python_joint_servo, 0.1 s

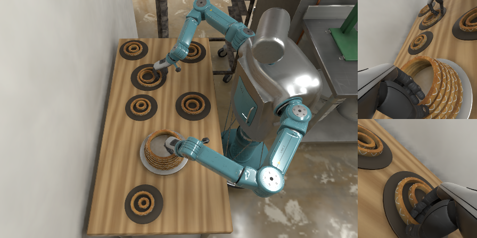R joints 115 71 -122 125 44 -68 89, 489 -354 899, 2 -1 -100, 92 -38 2, 11, tips 15 34 124, 22 60 125, 4 60 126. L joints 96 47 -82 94 96 -61 -15, 554 166 975, -2 3 -100, -50 86 4, 11, tips 15 -34 124, 21 -59 125, 4 -60 124. Torso joints 260. Base. Camera 679 612 1976, -16 -51 -84, -96 29 1
right.servo_j([2.005, 1.247, -2.123, 2.174, 0.763, -1.187, 1.555])
right.gripper.move(0.011)
right.move_thumb(0.015, 0.034, 0.124)
right.move_index(0.022, 0.060, 0.125)
right.move_middle(0.004, 0.060, 0.126)
left.servo_j([1.680, 0.812, -1.436, 1.633, 1.682, -1.072, -0.256])
left.gripper.move(0.011)
left.move_thumb(0.015, -0.034, 0.124)
left.move_index(0.021, -0.059, 0.125)
left.move_middle(0.004, -0.060, 0.124)
torso.move(0.260)
base.move(0.000, 0.000, 0.000)

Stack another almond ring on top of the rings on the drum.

right.servo_j([2.004, 1.249, -2.125, 2.174, 0.761, -1.186, 1.554])
right.gripper.move(0.009)
right.move_thumb(0.015, 0.038, 0.124)
right.move_index(0.022, 0.062, 0.125)
right.move_middle(0.004, 0.061, 0.126)
left.servo_j([1.735, 0.816, -1.434, 1.634, 1.718, -1.112, -0.246])
left.gripper.move(0.023)
left.move_thumb(0.015, -0.025, 0.124)
left.move_index(0.021, -0.068, 0.125)
left.move_middle(0.004, -0.069, 0.124)
torso.move(0.259)
